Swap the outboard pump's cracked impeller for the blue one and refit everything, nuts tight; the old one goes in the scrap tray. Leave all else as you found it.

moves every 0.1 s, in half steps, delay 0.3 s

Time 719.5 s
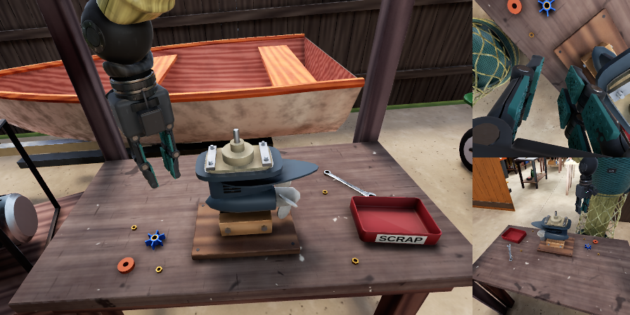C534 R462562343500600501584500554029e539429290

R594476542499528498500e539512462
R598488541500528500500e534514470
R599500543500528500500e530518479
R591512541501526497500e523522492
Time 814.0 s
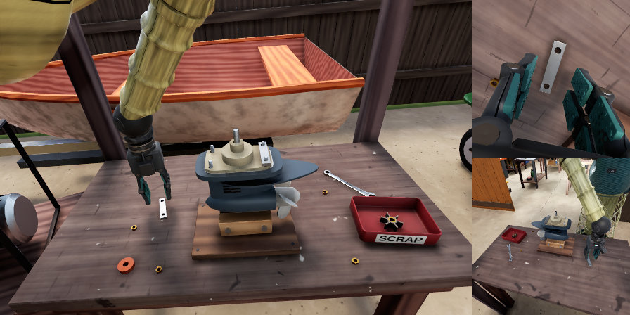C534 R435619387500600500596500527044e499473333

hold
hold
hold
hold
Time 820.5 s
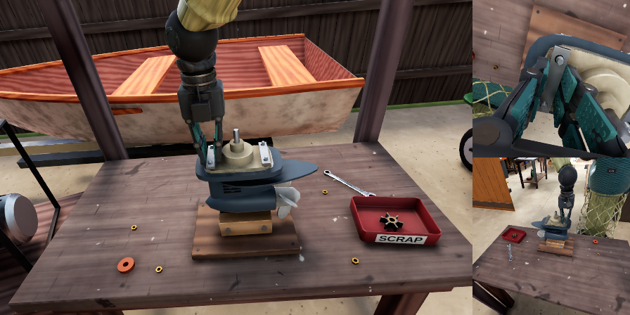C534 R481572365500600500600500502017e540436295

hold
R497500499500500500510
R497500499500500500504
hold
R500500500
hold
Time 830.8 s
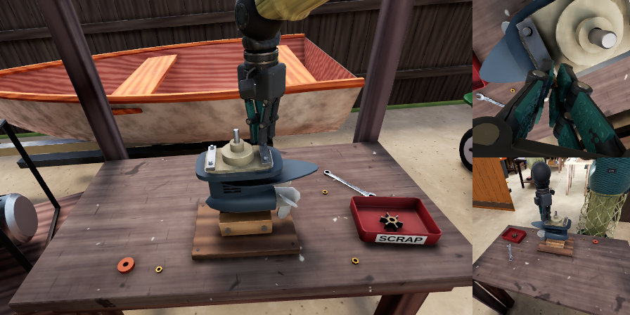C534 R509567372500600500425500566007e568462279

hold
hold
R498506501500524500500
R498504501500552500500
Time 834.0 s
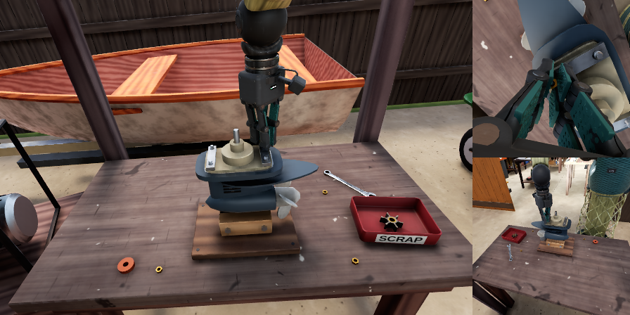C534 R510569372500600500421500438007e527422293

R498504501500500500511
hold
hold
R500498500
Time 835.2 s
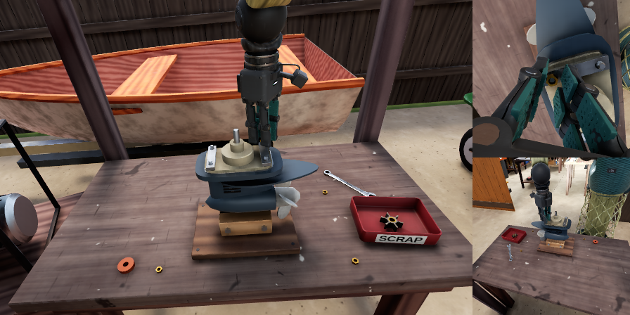C534 R510567373500600500455500411018e535426290

R500500500500390500500
R500500500500390500500e544544485
R497500499500390500500
R497500499500392500500e534540488
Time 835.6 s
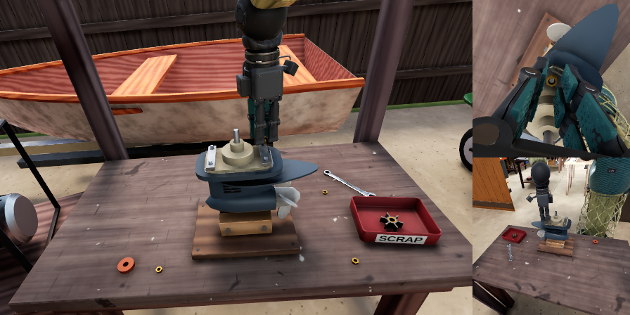C534 R510566373500600500537500407018e548435286

R497500499500392500500
R500500500500396500500e528534489
R500500500500396500500
R500500500500396500500e523532492
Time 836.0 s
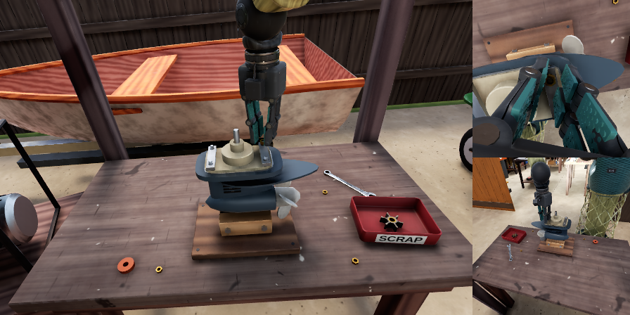C534 R510566373500600500593500464018e556444283

R497500499500394500500
R497500499500394500500e520530491
R497500499500394500500
R500500500500394500500e515526494
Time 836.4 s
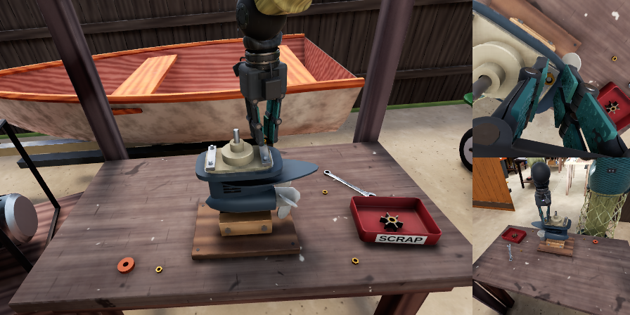C534 R510566373500600500591500541018e562451281

R498498501500394500500
R500500500500396500500e513524495
R500500500500396500500
R499500498500396500500e511522496
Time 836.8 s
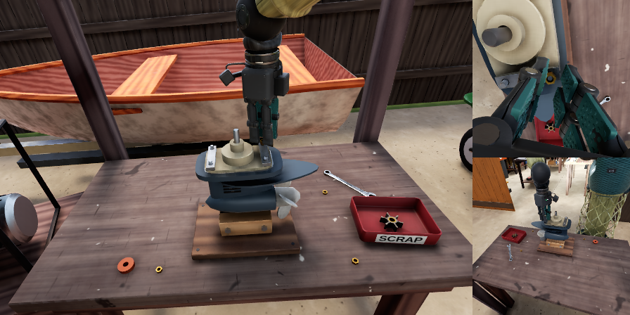C534 R510566373500600500534500594018e565456280

R497500499500394500500
R498500501500402500500e510520497
R498498501500420500500
R498504501500444500500
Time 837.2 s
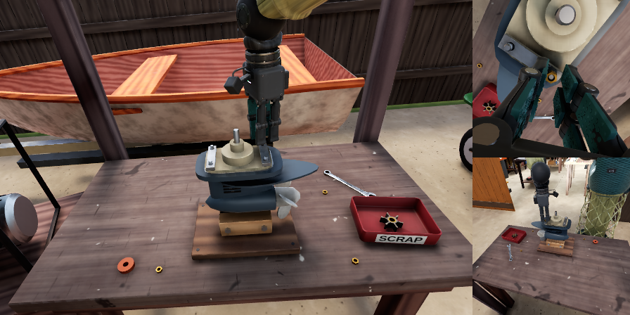C534 R510566373500600500457500590018e568461279

R498516501500472500500
R498522501
R499514498
R498504497500502500481
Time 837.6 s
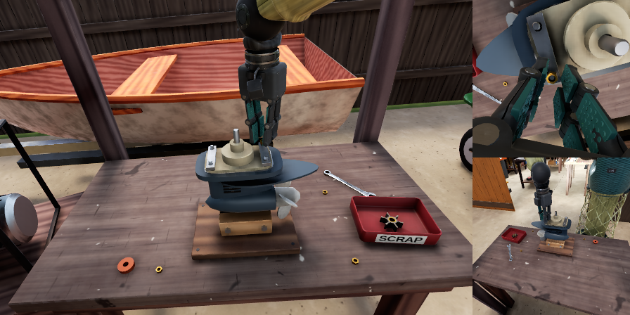C534 R510567373500600500413500550018e569464279

hold
hold
hold
R501500502500508500500e503506498
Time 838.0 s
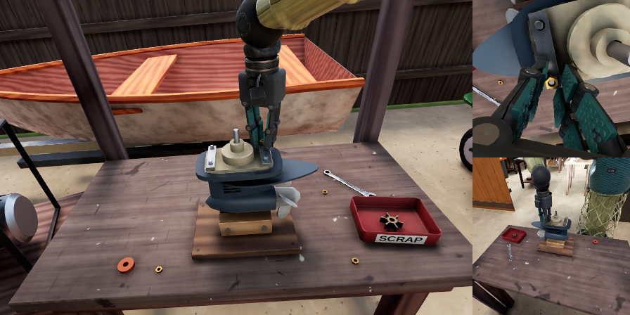C534 R510570373500600500412500547016e569465280

R498500501500532500500e502502499
R498500501500558500500
R498500501500580500500
R496502500500596500500e470446512
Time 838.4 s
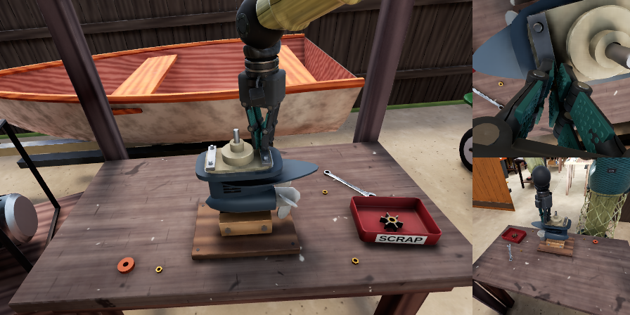C534 R510570372500600500413500549007e569465279

R496502500500602500500e436400529
R498500501499606498500e433400528
R498500501499606498500
R498500501500606500500
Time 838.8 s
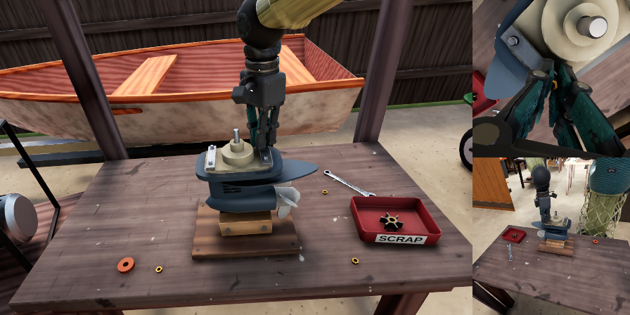C534 R510570372499600500452500588007e566460281

R498502501500608500500e464462513
R498502501500612500500
R498502501500612500500e460462515
R498502501500612500500
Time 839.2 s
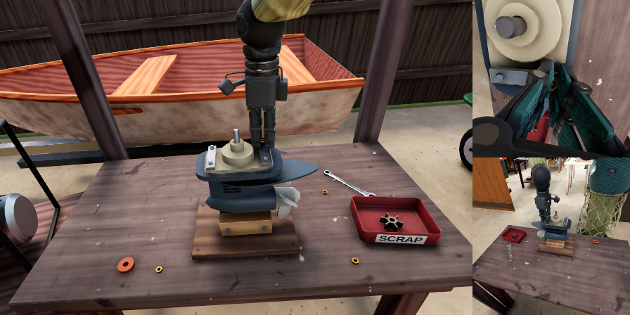C534 R510570372500600500529500596007e555443285

R498502501500610500500e451460518
R498502501500612500500
R498502501500610500500e441460521
R498502501499612498500
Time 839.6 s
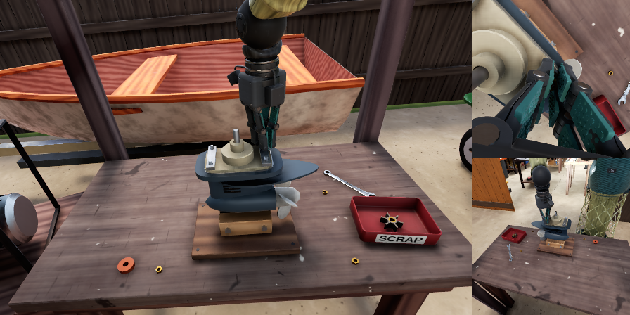C534 R510570372500600500590500543007e546435288

R498502501500612500500e431462524
R498502501500610500500e432466522
R498502501500610500500e427470525
R498502501499612498500e425472526
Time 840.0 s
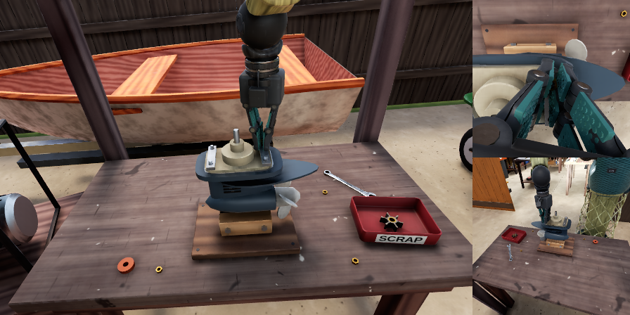C534 R510570372500600500592500462007e533426292

R498502501499612498500
R498502501499612498500
R498502501500610500500e422484525
R498502501500610500500
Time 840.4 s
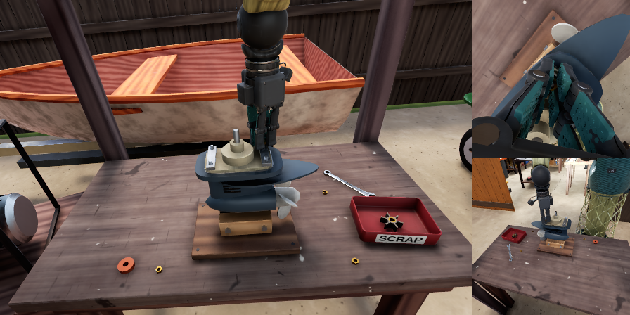C534 R510570372499600500534500406007e518419297

R498502501500610500500e424492524
R498502501500606500500
R498502501500570500500
hold
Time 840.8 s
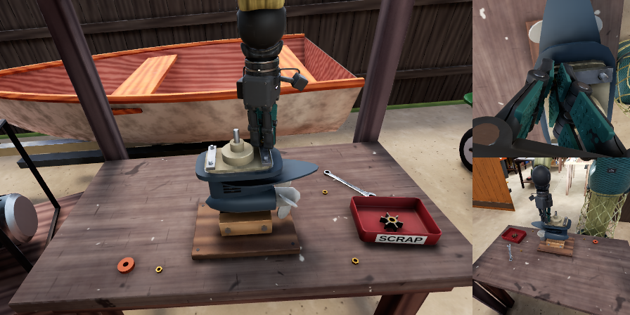C534 R510570372500600500453500412007e500415302

R498502501502504499500
hold
hold
R498502501500498500511
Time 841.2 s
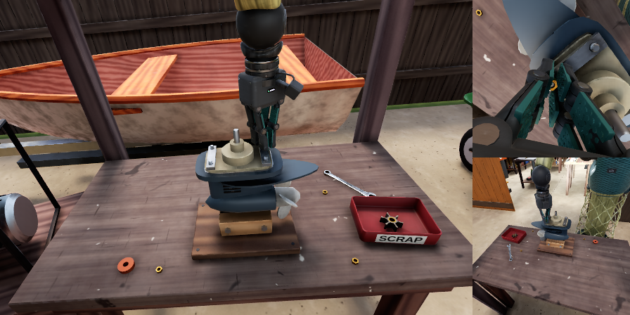C534 R510570372500600500415500447007e490415305

hold
hold
hold
R497502499500494500500e511500496
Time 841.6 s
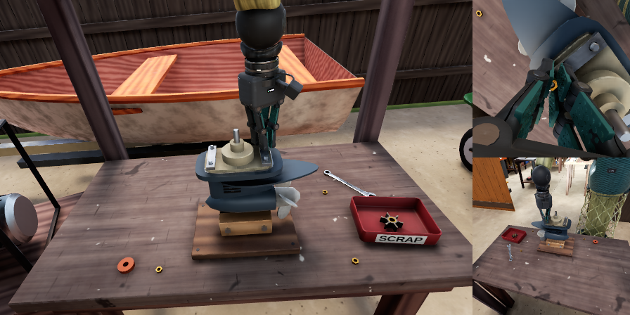C534 R510570372500600500415500447007e489415305

R498496501500458500500e538498486
R500490500500414500500
R503486498501392502500
R502488499501388502500
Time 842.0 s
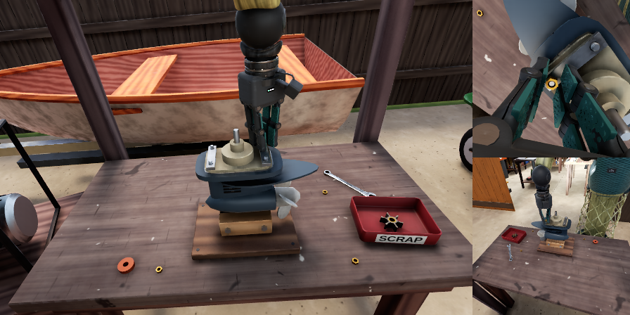C534 R510570372500600500416500446018e490415305

R501494502500390500500e583512472
R499498503500390500500
R500500500500390500500
R499500498500390500500e578528475
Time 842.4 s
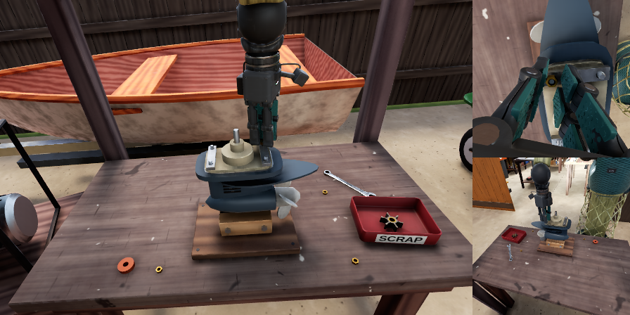C534 R510567372500600500473500404018e504414299

R497500499500390500500
R500500500500390500500
R500500500500390500500e575540474
R500500500500388500500
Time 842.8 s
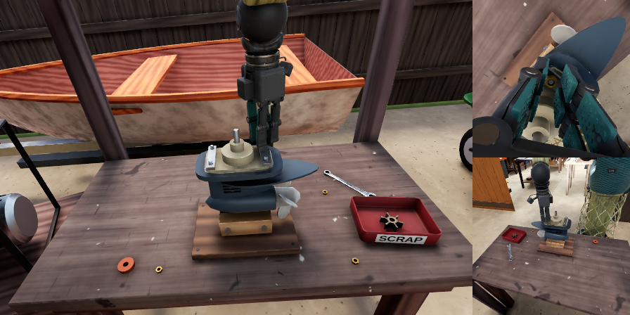C534 R510567373500600500553500415018e522419294

R500500500500390500500
R498500501500390500500e560544480
R497500499500390500500
R499500498500390500500
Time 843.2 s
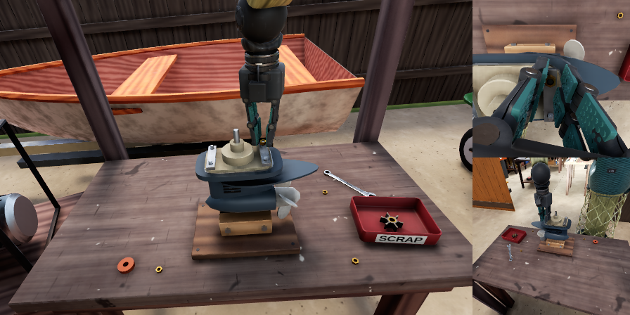C534 R510567373500600500599500483018e537427289

R500500500500390500500e548544483
R498500501500390500500
R499500498498392501500
R497500499498392501500e533538489
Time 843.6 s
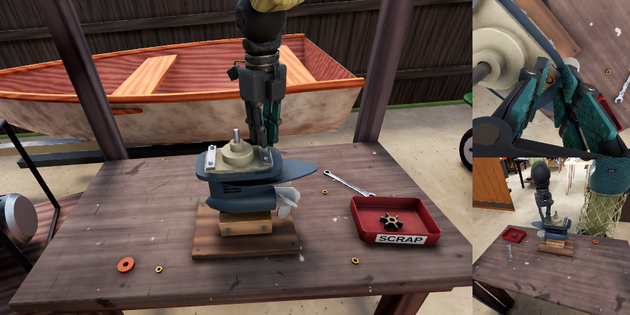C534 R510567373500600500579499562018e549436286

R498500501501394502500
R500500500501396502500e528534489
R499498498500396500500
R498500501502394499500e522530490
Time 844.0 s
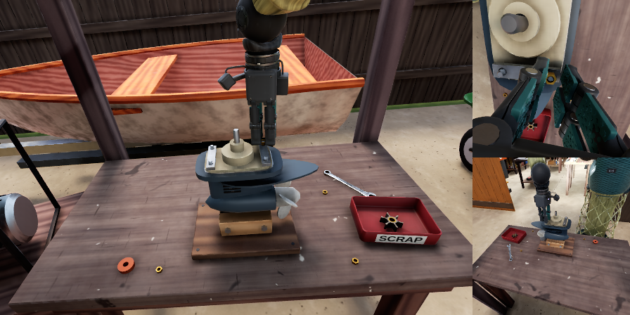C534 R510567373500600500509500600018e557445283

R498500501500406500500
R498500501500426500500
R498506501500454500500
R500516500500480500500
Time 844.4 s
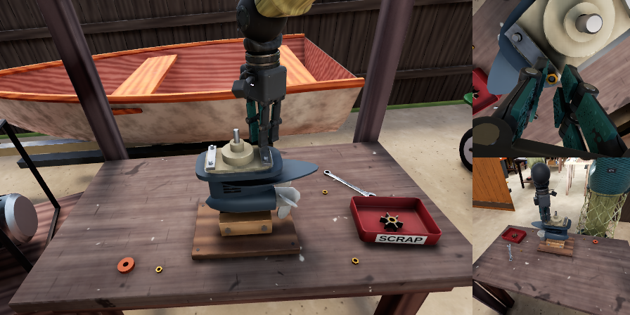C534 R510567373500600500435500576018e562452281

R499516498e505514502
R496508497500500500482
hold
R497502499
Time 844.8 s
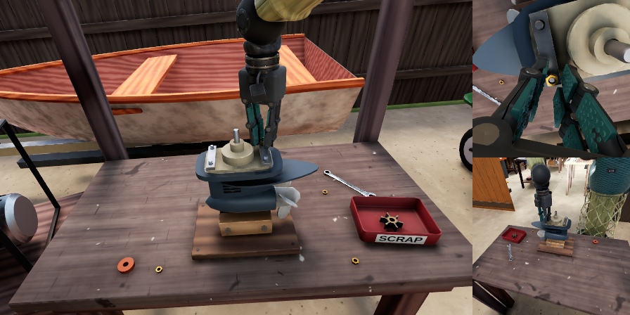C534 R510569373500600500412500547018e563455282

hold
hold
R500500500500516500500
R498500501500540500500
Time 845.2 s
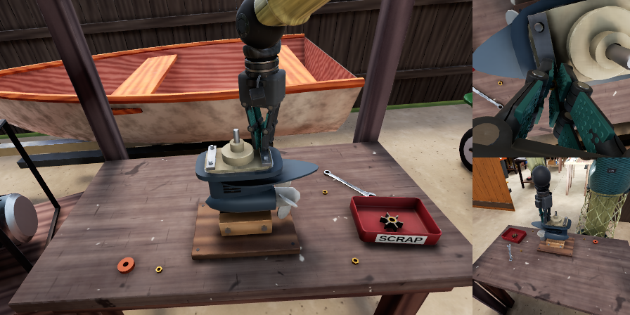C534 R510570372500600500411500546007e564456282

R497502499500568500500e470458512
R498502501500592500500
R498502501500604500500
R498502501500606500500
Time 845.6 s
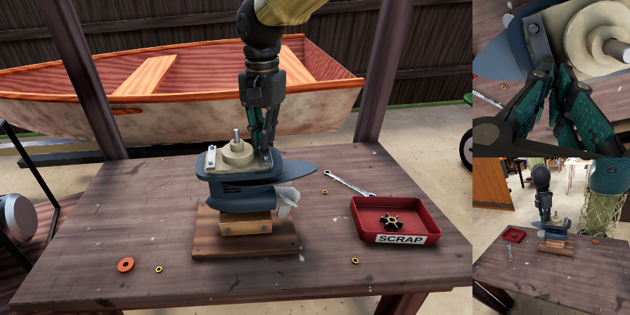C534 R510570372500600500418500558007e563455282

R498502501500608500500e465460515
R498502501500608500500
R498502501500612500500e462462514
R498502501500612500500
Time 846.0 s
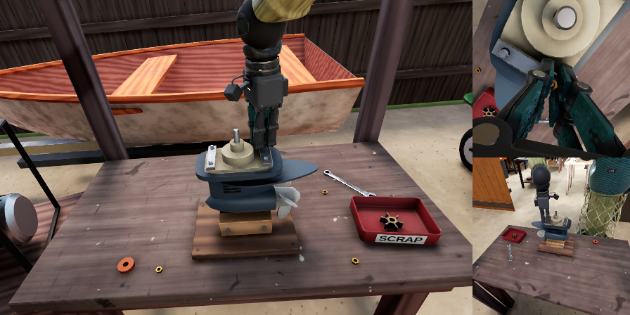C534 R510570372500600500478500598007e555444285

R498502501500610500500e452460517
R498502501500610500500
R498502501500614500500e443458520
R498502501500612500500
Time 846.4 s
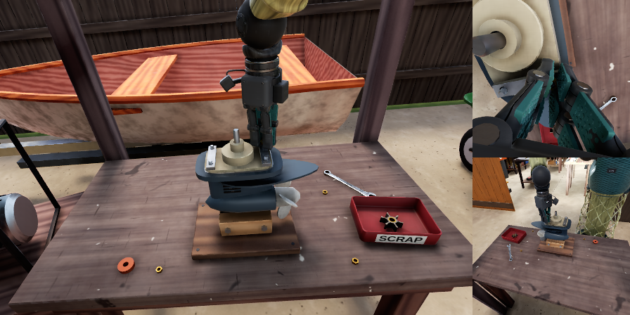C534 R510570372499600500557500582007e547436288

R498502501500612500500e435462523
R498502501499612498500
R498502501500612500500e427466525
R498502501499612498500
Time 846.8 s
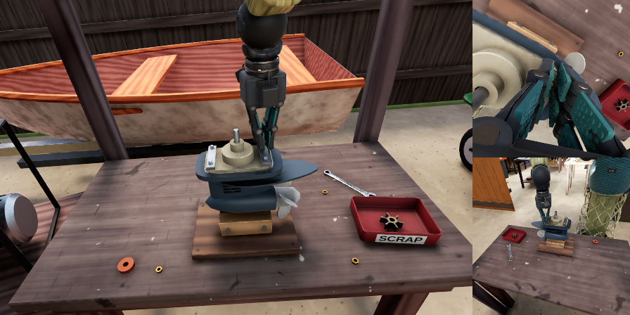C534 R510570372499600500599501514007e535427292

R498502501499612498500e423474527
R498502501499612498500
R498502501500612500500
R498502501499612498500
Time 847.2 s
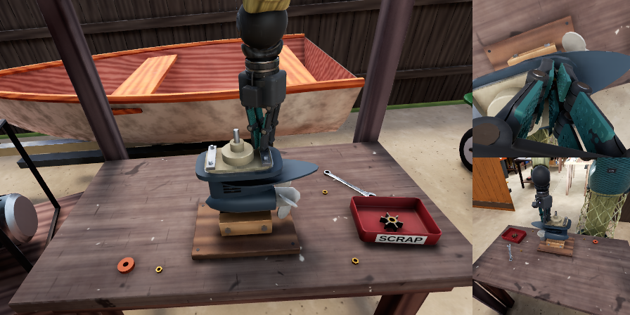C534 R510570372499600500576500435007e519420297

R498502501499612498500e422490525
R498502501500610500500
R498502501500610500500
R498502501500612500500
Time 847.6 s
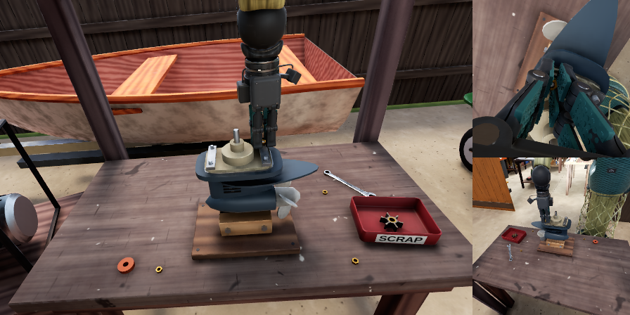C534 R510570372500600500503500400007e502416302

R498502501500590500500e439504518
R498502501500548500500
hold
hold
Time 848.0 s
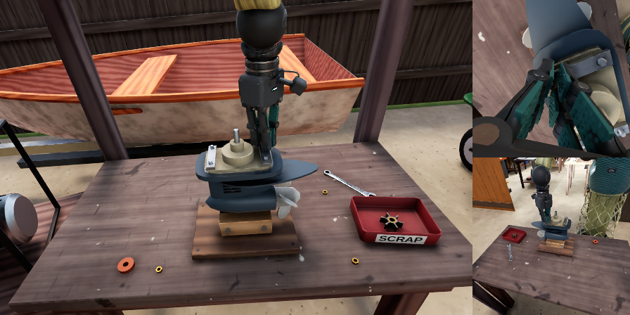C534 R510570372499600500428500430007e486415306

R498502501502500499511
hold
hold
hold
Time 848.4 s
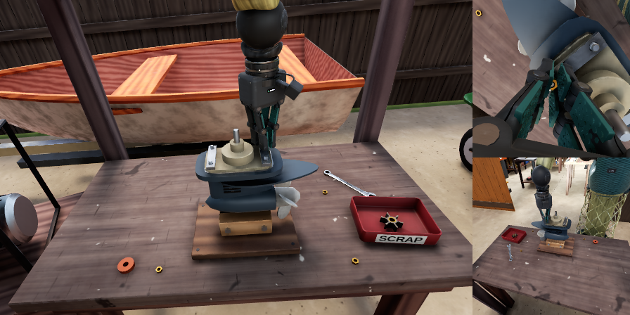C534 R510570372500600500415500447007e482415307

R497502499500494500500
R499498498500456500500
R500492500500414500500e567492476
R504488500500394500500
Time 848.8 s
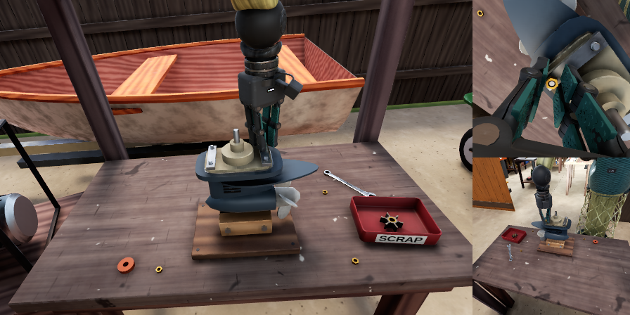C534 R510570372500600500415500447018e481415307

R504488500500390500500
R501492502498388501500
R497498502498390501500e584510474
R498500501501390502500
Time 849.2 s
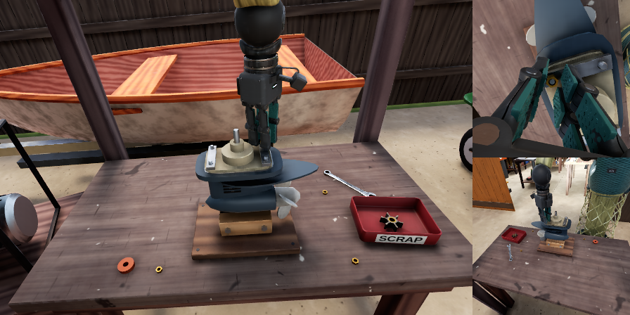C534 R510568372500600500453501412018e492414303

R502500499501390502500
R502500499500390500500
R497500499500392500500e578526475
R497500502500390500500
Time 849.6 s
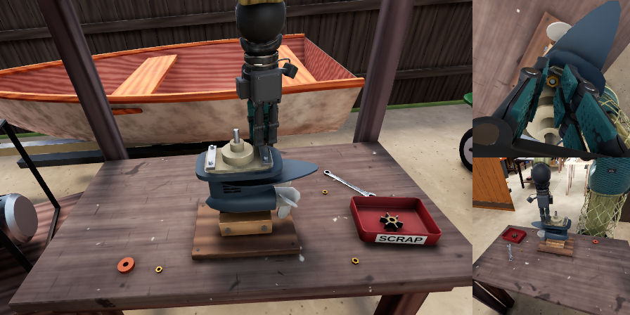C534 R510567373500600500535500406018e509416298

R500500500500390500500
R502500499500390500500e575540474
R499500498500390500500
R499500498500390500500
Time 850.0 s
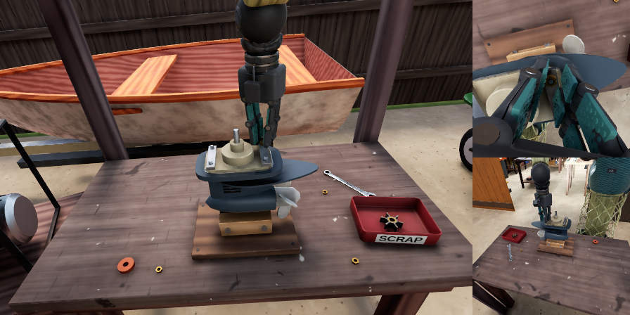C534 R510567373500600500593500463018e526421293

R498500501500390500500e562544479
R498500501501390502500
R500500500501390502500
R499500498500390500500e544542485
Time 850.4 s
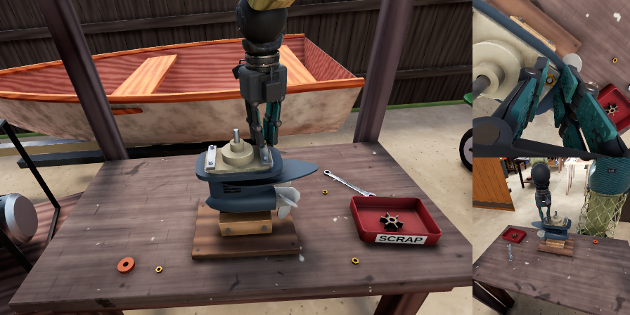C534 R510568372500600500590500544018e540429289

R497500499500390500500
R497500499500392500500
R500500500500394500500e531538490
R500500500500394500500
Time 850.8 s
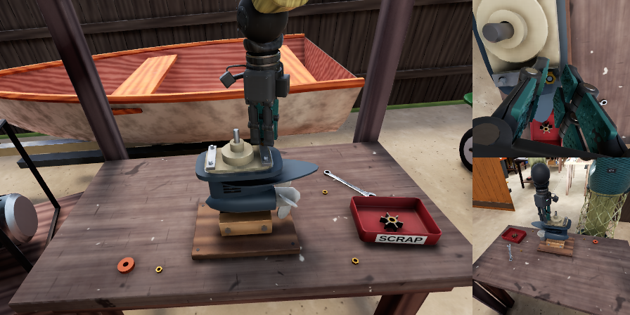C534 R510567373500600500528500596018e552439285

R500500500500396500500e526534490
R498498501500408500500
R497500502500428500500
R498508501500456500500
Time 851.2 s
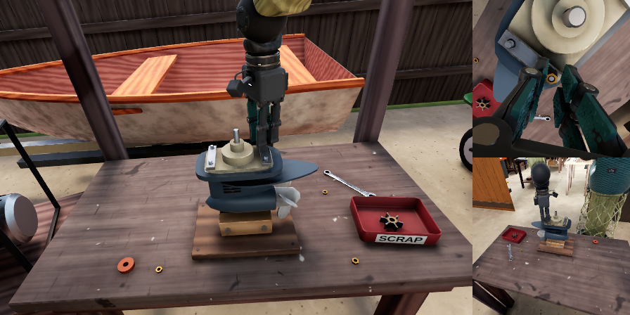C534 R510568373500600500449500586018e559447283

R498516501
R499514498e505512502
R498506497500500500482
hold
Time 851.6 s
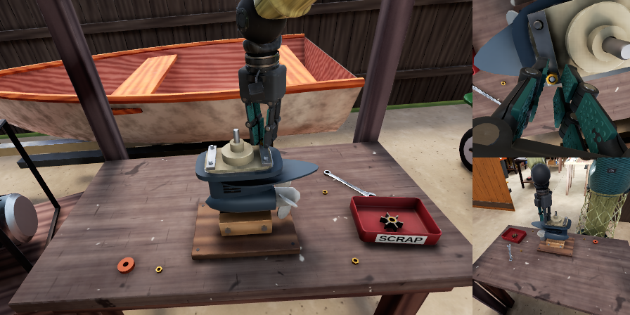C534 R510568373500600500412500548018e561451282

hold
hold
hold
hold
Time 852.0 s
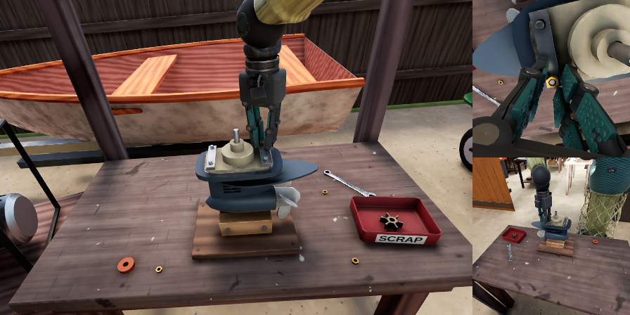C534 R510570373500600500411500546018e562453282

R500502500500502500500
R500502500500520500500
R498502501500544500500
R498502501500570500500e485482506
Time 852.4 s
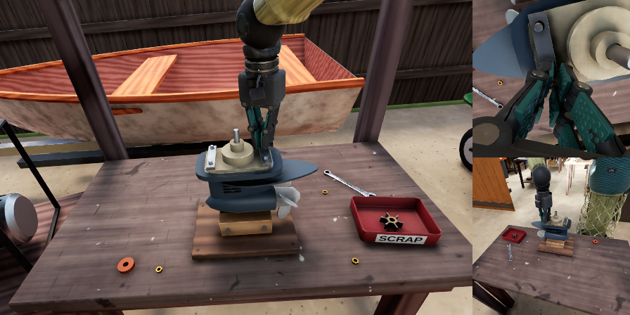C534 R510570372500600500411500546007e562453282

R498502501500592500500
R498502501500604500500e477470508
R498502501500608500500
R498502501500608500500e470466512
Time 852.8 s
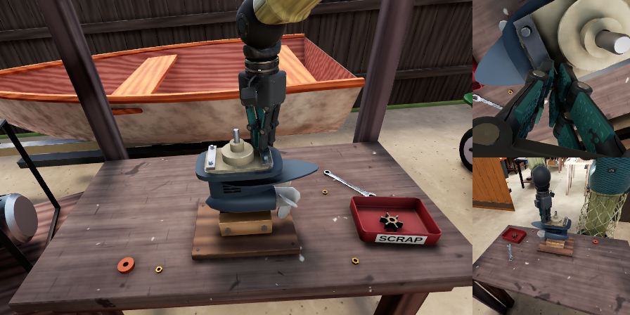C534 R510570372500600500429500570007e560450283

R498502501500610500500
R498502501500612500500e462462514
R498502501500612500500e460462515
R498502501500612500500
